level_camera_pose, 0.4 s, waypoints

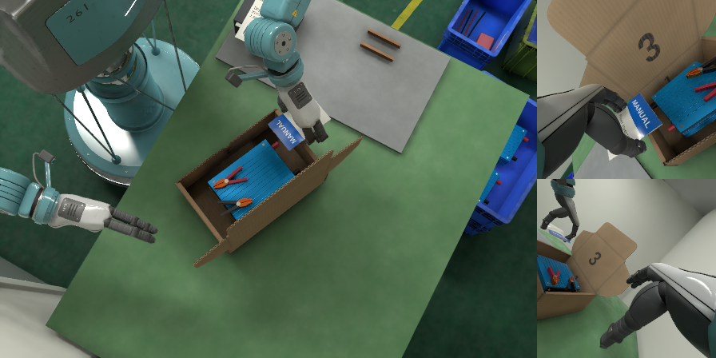R -258 1216 170, 54 82 -18, 78 -57 -25, 96, tips 15 -12 123, 21 105 124, 4 106 126. L 55 1265 382, 0 100 0, -64 0 77, 62, tips 16 -7 124, 21 -84 126, 4 -85 125. Base. Camera 1408, 0 98 21, 100 0 0
R435804293554582482578443475096t500500500i500500500m500500500 L514816346500600500436500577062t500500500i500500500m500500500 B500500500

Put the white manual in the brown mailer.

L500819330500600500438500579060t500498500i500501500
